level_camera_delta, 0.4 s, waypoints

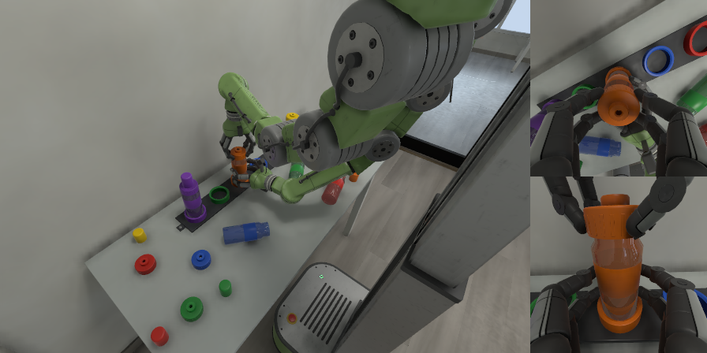R -84 683 761, -75 19 63, 64 0 77, 49, tips 18 -33 146, 18 33 146, -18 33 146, -18 -33 146. L -87 600 763, 1 100 -1, 93 0 37, 39, tips 19 28 145, 18 -27 146, -18 -27 145, -18 27 145. Base. Camera 1507, 2 69 73, 100 -2 0

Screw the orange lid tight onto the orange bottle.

R501501500500500500486t500527491i500461484m500460484r500540484 L499502500500545500485t498475491i504537484m504536484r504463483 B500500500
